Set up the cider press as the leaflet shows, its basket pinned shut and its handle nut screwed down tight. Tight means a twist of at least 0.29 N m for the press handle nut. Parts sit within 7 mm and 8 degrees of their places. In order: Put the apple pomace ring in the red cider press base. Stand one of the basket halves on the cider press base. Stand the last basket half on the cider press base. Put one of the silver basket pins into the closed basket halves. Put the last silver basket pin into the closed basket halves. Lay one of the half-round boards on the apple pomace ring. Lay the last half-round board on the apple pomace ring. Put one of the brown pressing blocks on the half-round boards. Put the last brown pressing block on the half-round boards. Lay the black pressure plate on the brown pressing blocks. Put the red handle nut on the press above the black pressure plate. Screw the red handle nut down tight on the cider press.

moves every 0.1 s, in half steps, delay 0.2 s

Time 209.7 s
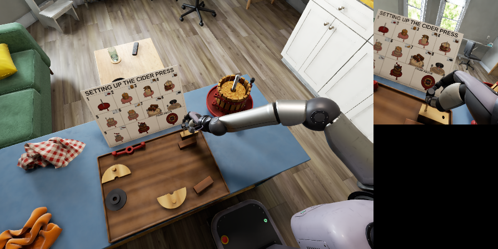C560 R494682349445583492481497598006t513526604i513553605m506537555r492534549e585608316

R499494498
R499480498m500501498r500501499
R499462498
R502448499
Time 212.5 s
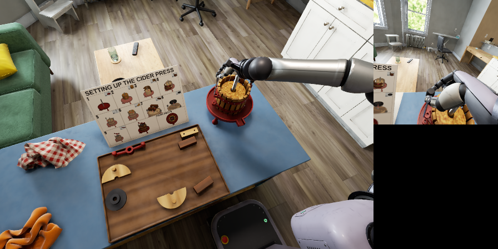C560 R531636385444582511520500598007t514527604i513553605m506538552r492537546e615585318

hold
hold
hold
hold
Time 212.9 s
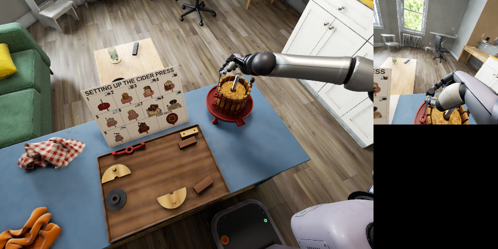C560 R532635385444582512521500598007t514527604i513553605m506538552r492537546e615585318

hold
R498498497
hold
R498498497
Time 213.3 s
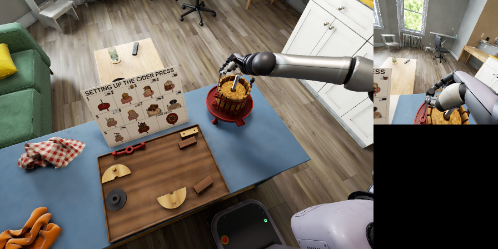C560 R532635385444582512521500598007t514527604i513553605m506538552r492537546e615584318

R498498497
hold
hold
R499506498
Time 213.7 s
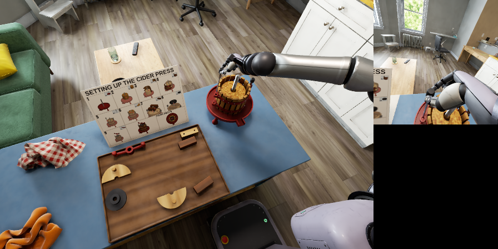C560 R532635385444582512521500598007t514527604i513553605m506538552r492537546e615584318

R499514498502500499500
R498518497501500497500
R498516497
R498510497
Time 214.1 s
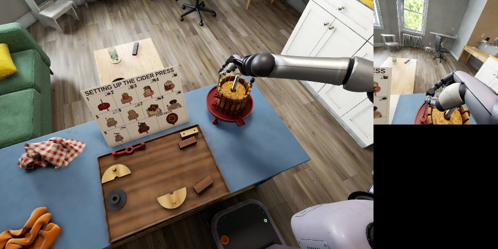C560 R532637385444582512521500598007t514527604i513553605m506538552r492537546e614585318

hold
R499500498
hold
hold
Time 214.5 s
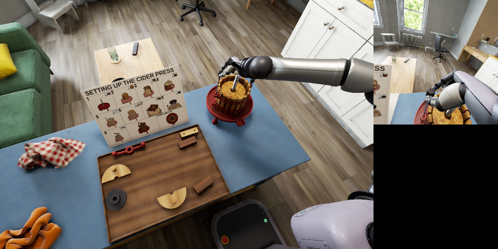C560 R532638385445582512521500598007t514527604i513553605m506538552r492537546e614585318

R499504498502500499500
R502508499504500500500
R501514497
R499514498
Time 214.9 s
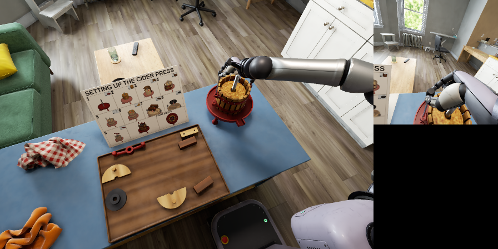C560 R532639385445583513521499598007t514527604i513553605m506538552r492537546e614585318

R499514498
R499514498
hold
R501504497
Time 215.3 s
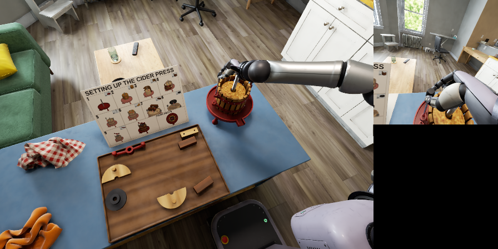C560 R532642385445582514521498598007t514527604i513553605m506538552r492537546e613586319

hold
hold
hold
R499508498
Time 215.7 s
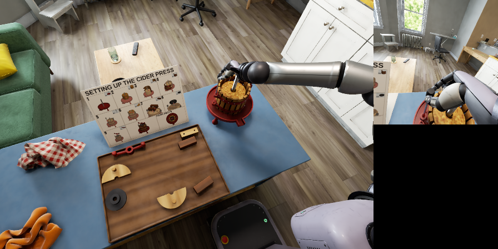C560 R532643385445582514521498598007t514527604i513553605m506538552r492537546e613586319

R499520498
R499538498
R499548498
R498554497
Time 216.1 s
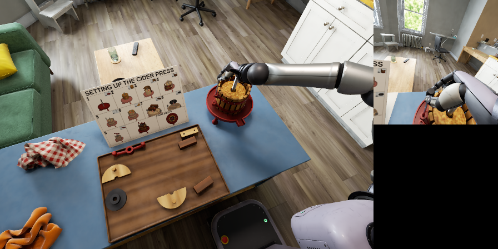C560 R532646385445582514521498598007t514527604i513553605m506538552r492537546e612587319

R500554496
R500546496t500508498
R501538497
R499532498
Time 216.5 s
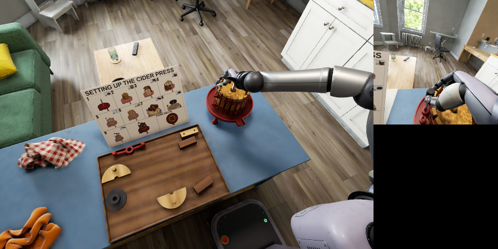C560 R532655385445582514521498598007t514527604i513553605m506538552r492537546e610590321

R499532498
R499528498
R501526497
R501518497
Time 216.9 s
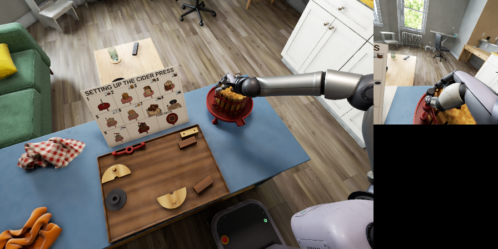C560 R532662385445582514521498598007t513527604i513553605m506538552r492537546e609593322

hold
hold
R499500498
hold
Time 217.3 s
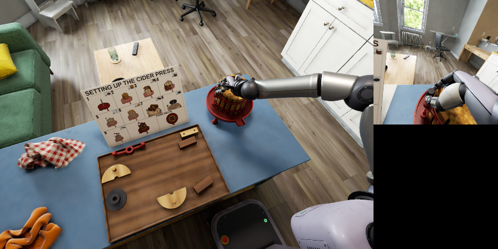C560 R532663385445582514521498598007t513527604i513553605m506538552r492537546e608594322

hold
Rt500504499i500496499
Rt500501500i500500501
Rt500498500i500502500
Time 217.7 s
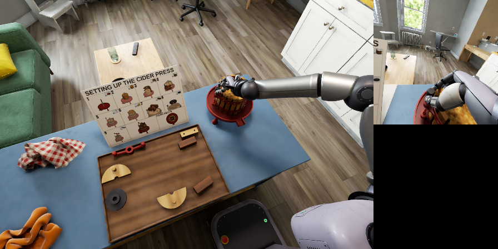C560 R532663385445582514521498598007t513527604i513554605m506538552r492537546e608594322

Rt500497500i500502500
Rt500496500i500503500
Rt500492500i500507500m500499502r500499502
Rm500498506r500498505
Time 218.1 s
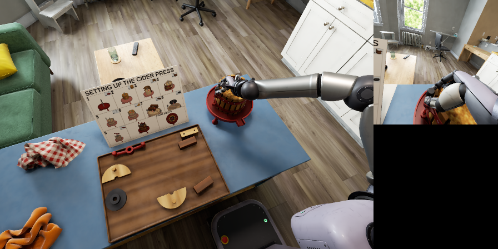C560 R532664385445582514521498598011t513523605i513556605m506538552r492537546e608594322

Rm500499507r500498506
Rm500499506r500498505
Rm499500504r500499504
Rm499500503
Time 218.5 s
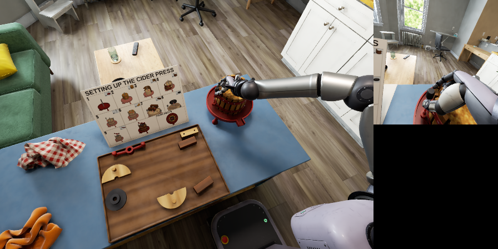C560 R532664385445582514521498598020t513517605i513562605m506536559r492534552e608594322

Rr500500502
hold
hold
R505486497
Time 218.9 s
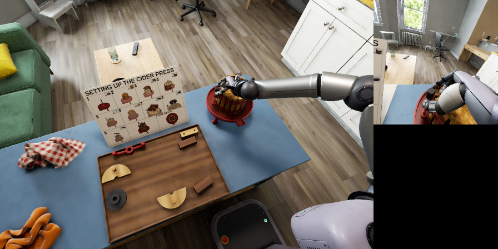C560 R532664385445582514521498598020t513517605i513563605m505536562r492534555e608594322

R510470497
R515452494
R518444492
R518448492
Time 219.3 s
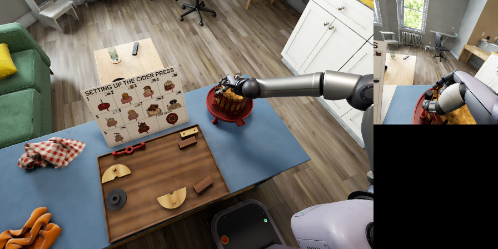C560 R533660385445582514521498598020t513517605i513563605m505536562r492534555e610591321

R515458494
hold
R503486498
hold
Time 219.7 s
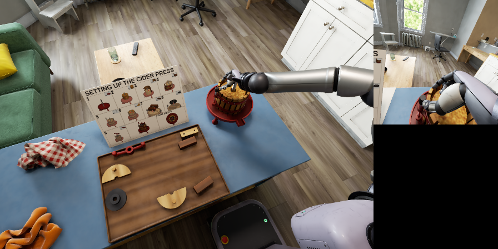C560 R536652384445582514521498598020t513517605i513563605m505536562r492534555e614587320

hold
hold
R495504480500494500500t500501500i500499500
R493508460500488500500
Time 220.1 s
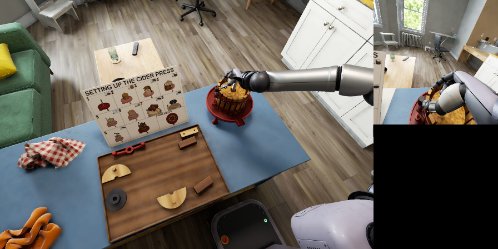C560 R536652384445582514521498598020t513517605i513563605m505536562r492534555e614587319

R489516433500480500500
R483524415500474500500
R476536403498468501500
R469548402498462501500t500499500
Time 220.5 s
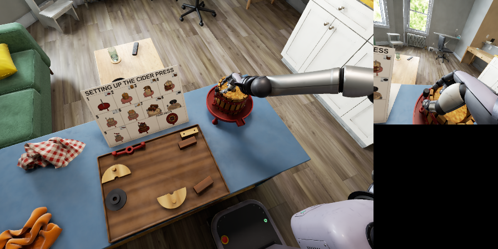C560 R534654375444582508512498599019t513518605i513562605m505536562r492534555e616585318

R461558409498460501500
R455566422499458498500
R448574438499458498500
R444580451498458501500
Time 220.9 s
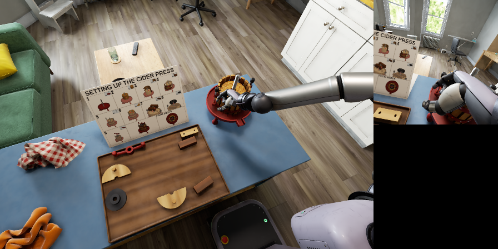C560 R528664359443582495489499599020t513517605i513562605m505536562r492534555e616588321

R442584467498460501500
R444580479498464501500
R454566488500472500500
R466548494500480500500
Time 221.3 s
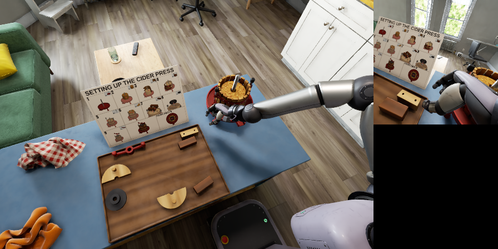C560 R519678352446582481466500594020t513517605i513562605m505536562r492534555e610599325

R480526498501488502500
hold
hold
R499498498500500500500
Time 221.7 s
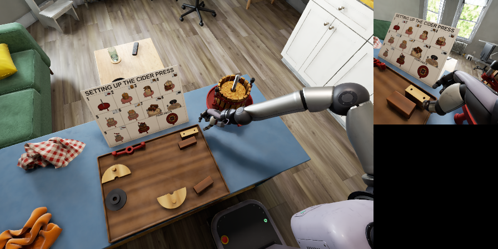C560 R514684351448582476457499590020t513517605i513562605m505536562r492534555e607606326

hold
hold
hold
B500502500
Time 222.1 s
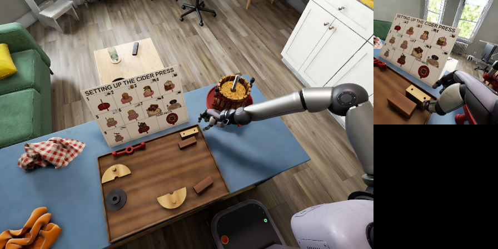C560 R514684351448582476457500590020t513517605i513562605m505536562r492534555e606606326

B500509500
B500519500
R495500496 B500529500
B500539500
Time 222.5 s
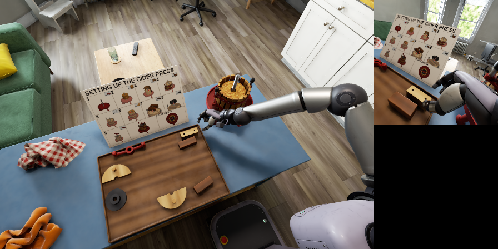C560 R511684350448582475457500590020t513517605i513562605m505536562r492534555e603606325

B500547500
B500554500
B500559500
B500564500
